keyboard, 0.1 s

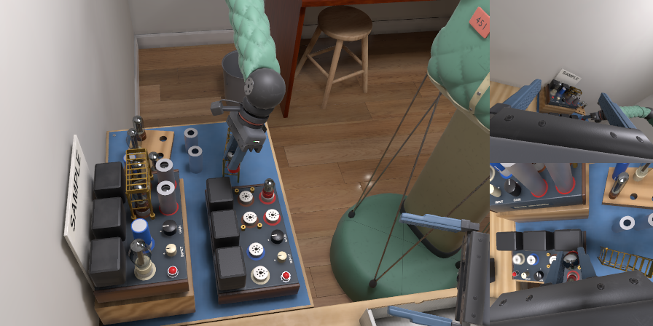R 5 863 696, -33 92 -22, -35 10 93, 26. L 232 542 271, -96 12 26, 20 -41 89, 110. Base. Camera 1061, 3 78 62, 100 -4 0

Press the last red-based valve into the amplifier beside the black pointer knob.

R> d23 s17 q4 j1 x11
